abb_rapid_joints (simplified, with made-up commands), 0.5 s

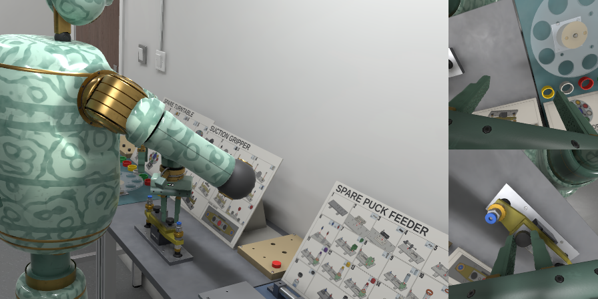R joints 58 29 -86 117 92 -112 78, 317 -78 105, 0 0 -100, -72 69 0, 24. L joints 96 46 -118 105 105 -76 42, 436 242 147, 0 0 -100, 63 78 0, 100. Torso joints 408. Base. Camera -520 -1181 741, 65 70 -30, 75 -66 7
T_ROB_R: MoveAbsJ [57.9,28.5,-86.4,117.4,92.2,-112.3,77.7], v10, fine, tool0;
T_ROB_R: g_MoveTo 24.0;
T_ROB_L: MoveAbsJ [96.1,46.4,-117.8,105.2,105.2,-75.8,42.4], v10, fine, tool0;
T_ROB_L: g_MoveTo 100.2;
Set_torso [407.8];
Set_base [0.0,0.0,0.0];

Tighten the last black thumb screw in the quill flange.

T_ROB_R: MoveAbsJ [59.1,28.6,-87.6,117.4,92.2,-111.1,125.5], v10, fine, tool0;
T_ROB_R: g_MoveTo 0.3;
T_ROB_L: MoveAbsJ [96.1,46.4,-117.8,105.1,105.1,-75.8,42.3], v10, fine, tool0;
